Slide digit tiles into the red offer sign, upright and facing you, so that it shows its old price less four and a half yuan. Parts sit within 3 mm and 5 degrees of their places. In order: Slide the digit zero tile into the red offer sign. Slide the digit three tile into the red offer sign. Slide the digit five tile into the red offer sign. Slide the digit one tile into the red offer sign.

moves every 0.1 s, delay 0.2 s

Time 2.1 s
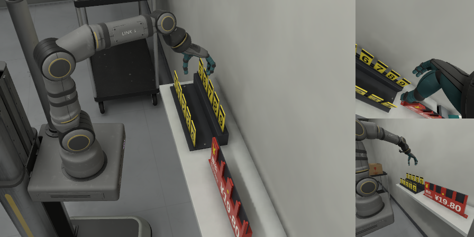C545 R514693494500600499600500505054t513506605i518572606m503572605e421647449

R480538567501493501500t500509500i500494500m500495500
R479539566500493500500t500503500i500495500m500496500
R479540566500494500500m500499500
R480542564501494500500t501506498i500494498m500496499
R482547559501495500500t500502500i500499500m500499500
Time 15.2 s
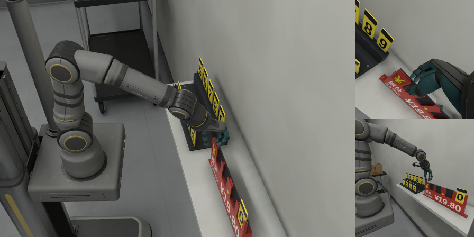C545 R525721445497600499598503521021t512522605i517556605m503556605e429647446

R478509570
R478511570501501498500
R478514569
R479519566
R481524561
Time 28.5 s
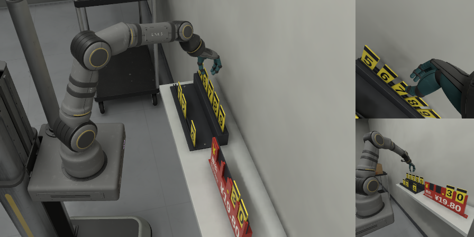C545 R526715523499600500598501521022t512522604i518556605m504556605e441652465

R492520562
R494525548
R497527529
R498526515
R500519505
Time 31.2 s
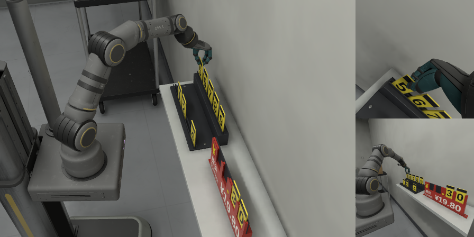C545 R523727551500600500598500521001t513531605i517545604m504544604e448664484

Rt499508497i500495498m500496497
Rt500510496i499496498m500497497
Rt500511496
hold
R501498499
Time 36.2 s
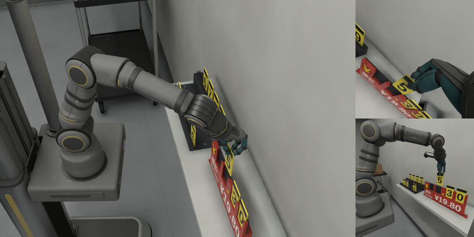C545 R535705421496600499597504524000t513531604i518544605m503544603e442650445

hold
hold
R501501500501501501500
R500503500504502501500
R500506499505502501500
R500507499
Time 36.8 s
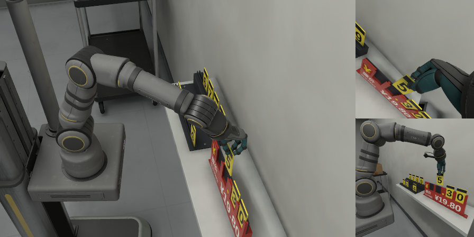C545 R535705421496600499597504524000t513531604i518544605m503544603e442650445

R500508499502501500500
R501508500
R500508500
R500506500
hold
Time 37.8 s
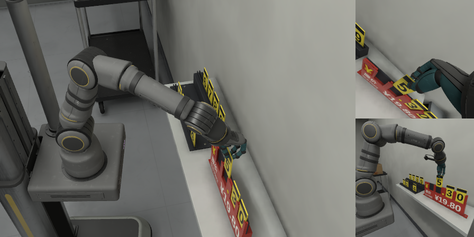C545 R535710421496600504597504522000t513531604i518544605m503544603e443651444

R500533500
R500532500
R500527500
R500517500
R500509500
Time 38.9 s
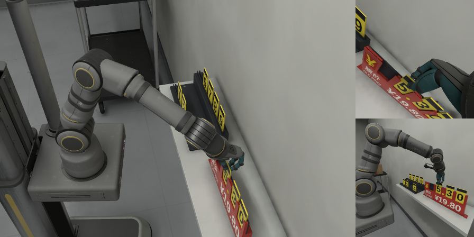C545 R535723421496600504597504522000t512531604i518544604m503544603e446652444

R500499500t500499499i501501499m500502499
R500498500t500498499i500502499m500503499
R500496500t500498500i500503500m500503500
R500492502t500493500i500510500m500509501
R498489507i500509501m500508502
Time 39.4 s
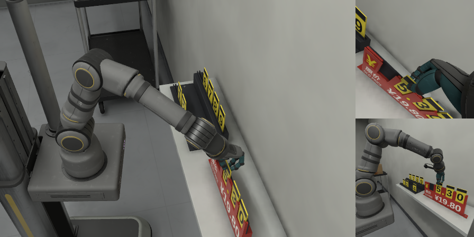C545 R535723421495600504597504522005t512529604i518546604m503546603e446652444

R493488522t501495500i500507501m500507502
R488490539
R483495555i500502500
R480500566m500501500
R478505572
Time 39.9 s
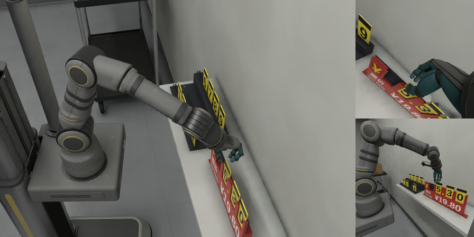C545 R533719428496600504597504522021t513522604i518555605m503556605e442650445

R477508575500500499500
R476511575499500499500
R476512575
R476512575499500499500
R477512575499500498500
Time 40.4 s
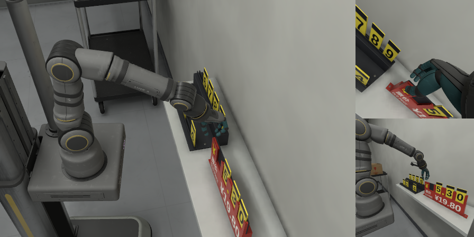C545 R525721456496600503598503522022t513522604i518557605m503556605e429647447

R477513576
R477513575500501498500
R476513576
R476513575500501499500
R476513575500501499500
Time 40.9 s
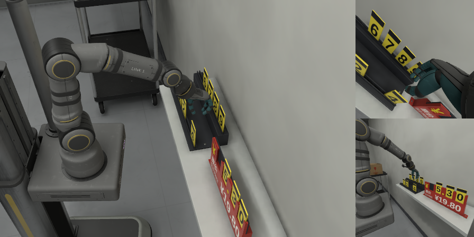C545 R516726484498600501598502522022t513522604i518557605m503556605e425647449

R477513575
R478513574500501499500
R479515570
R481516560
R485518548501500499500
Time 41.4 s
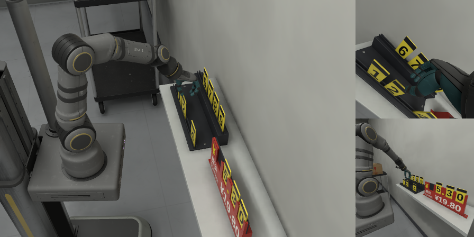C545 R507732513499600499598501521022t513522604i518557605m503556605e432648455

R490520530e512508522
R495521516
R498516506
hold
hold
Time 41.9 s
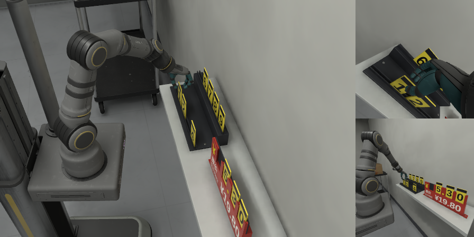C545 R502739529500600500598500521022t513522604i518557605m503556605e439651464

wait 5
R501499498
hold
hold
hold
hold
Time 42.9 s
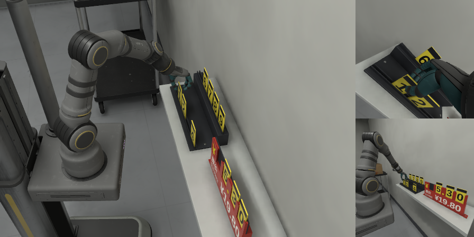C545 R502741529500600500598500521022t513522604i518557605m503556605e439652466

Rt501510500i500492500m500490500
hold
Ri500492500m501490499
Ri499492499
Rm500497499
Rt499502500m500497498
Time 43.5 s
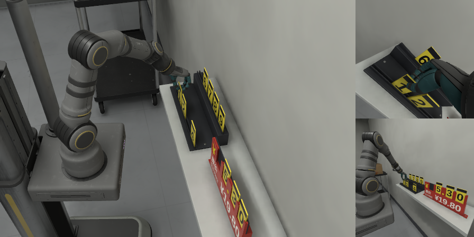C545 R502741529500600500598500521005t514530604i518549605m503547605e439652465

Rt499503500i500497499m500496498
Rt499504499i500496498m500495497
Rt499506499m500495498
Rt499507498i500496497
Rt499508498
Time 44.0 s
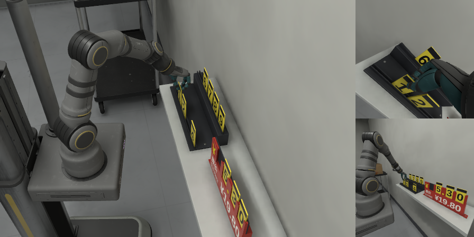C545 R502740529500600500598500521001t513530605i517544604m503543603e439652466

Rt500510497m501497499
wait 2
R500491499
R500480499
R501463499
R501449498
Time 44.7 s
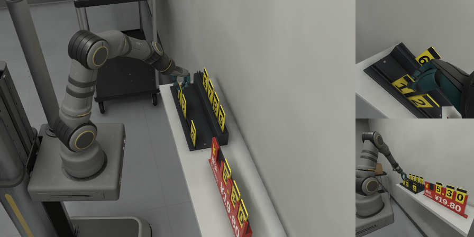C545 R502740529500600500598500521000t513531605i518544603m504544604e439651465

R501439498
R501436497
R503441490
R506450480500499501500
R512463463
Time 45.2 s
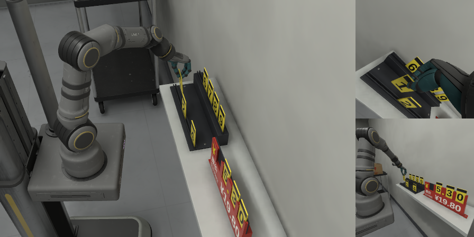C545 R502722528500600500598500521000t513531605i518544603m504544604e434649460

R517474448500499501500
R521483436500499501500
R523489430
R524492427499499502500
R524494426
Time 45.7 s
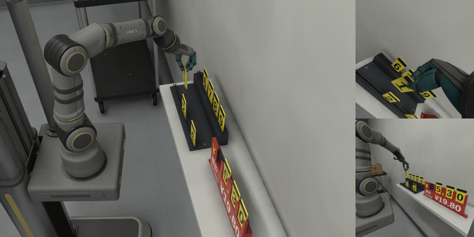C545 R507707512499600500598501522000t513531605i518544603m504544604e425647451

R524494426
R524494425500499501500
R525494425500499501500
R525495425499499501500
R525495426499499501500
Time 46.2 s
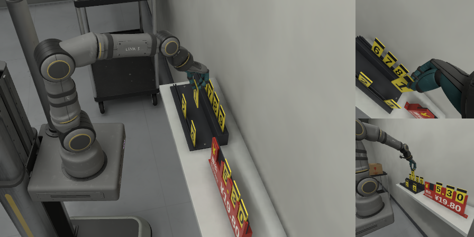C545 R516705487497600500597503523000t513531605i518544603m504544604e421647447

R524496426
R524496426
R524497426
R522499432
R519501440
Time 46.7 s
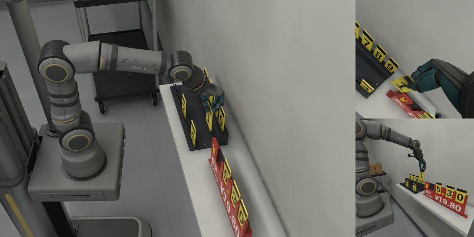C545 R525703459496600500597504524000t513531605i518544603m504544604e424647446

R515504455
R510507469
R506506482
hold
hold
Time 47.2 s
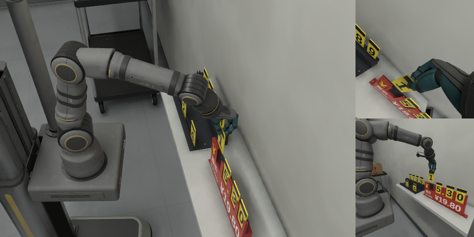C545 R532704438496600499597504524000t513531605i518544603m504544604e433648446

hold
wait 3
R500500501
hold
hold
hold
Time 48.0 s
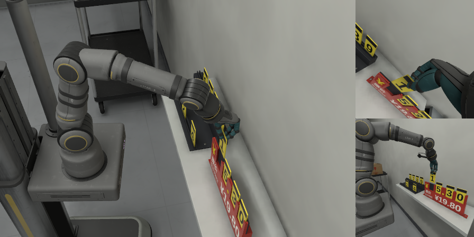C545 R532705435496600499597504524000t513531605i518544603m504544604e434648446

hold
R500502500498500501500
R500504501495500502500
R500506502494500502500
R501506501
R501507500
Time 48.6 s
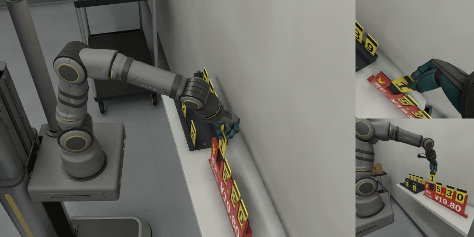C545 R532706436495600497597506524000t513531605i518544603m504544604e434648446

R500507500
R500508500
hold
hold
hold
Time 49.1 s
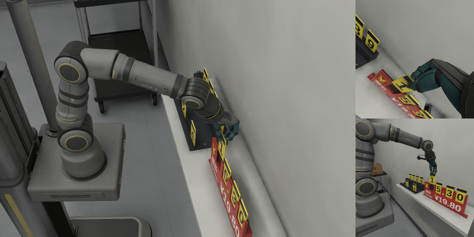C545 R532709436494600493597507523000t513531605i518544603m504544604e435648447

hold
hold
R500509500
R500517500
R500528499
R501533499
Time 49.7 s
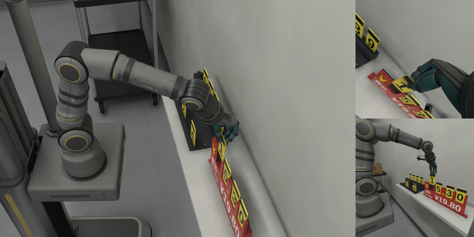C545 R532710436494600493597507523000t513531605i518544603m504544604e435648447

R500532499
R500526500
R500517500
hold
R500504500
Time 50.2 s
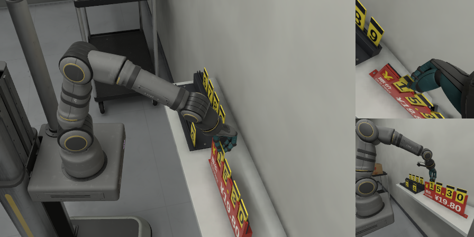C545 R532721436494600493597507523000t513531605i518544603m504544604e437649447

hold
hold
R500500500t499501500i500500501m499500500
Rt499500500m499500500
R501499500t500499500i500500499m500501500
R501498500i500501499
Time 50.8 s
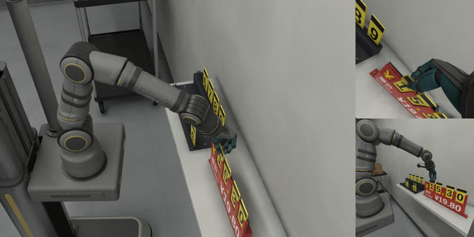C545 R532723436494600493597507523000t512531605i518544604m504544604e438649447

Rt501499500i500502500m500502500
R500496500t501498500i500503500m501503500
R500488499t500494499i500506500m501507500
R499478499t500490499i500513501m500512500
R495467498t500486500i500519502m499516501
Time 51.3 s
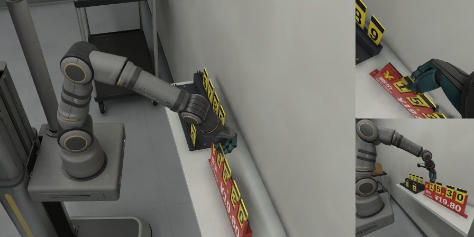C545 R532722436494600494597507523005t512529605i518546604m504546604e438649447

R488459497501501499500t500486500i500518502m499515501
R472459493502501498500i500510501m499511501
R456465490503501498500i500503500m500506500
R444475487504501497500
R439485486504502497500e432505484
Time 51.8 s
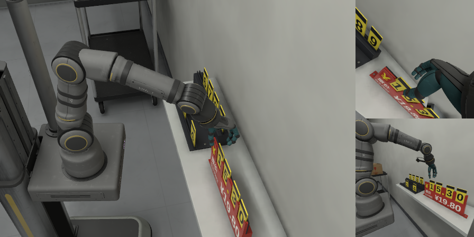C545 R529711436495600494597506523042t512513605i518568606m504566605e431648446

R446492488504502497500
R458496491
R474499495502501499500
R487500497
hold
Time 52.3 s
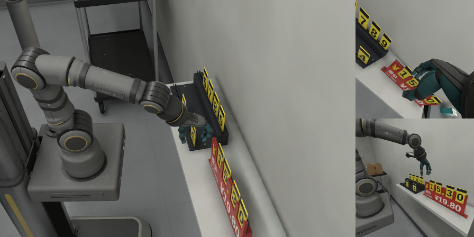C545 R509704431500600499598500521045t512511605i518568606m504568605e408649441

hold
hold
hold
hold
hold
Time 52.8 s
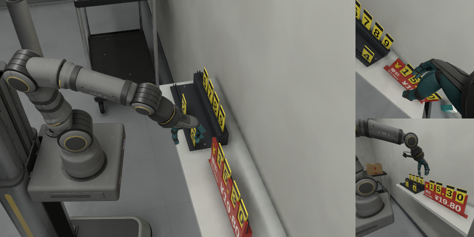C545 R505704431500600500598500520045t512511605i518568606m504568605e404650440

hold
hold
hold
hold
hold
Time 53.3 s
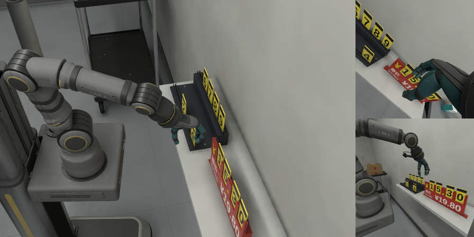C545 R505704431500600500598500521045t512511605i518568606m504568605e404650440

done
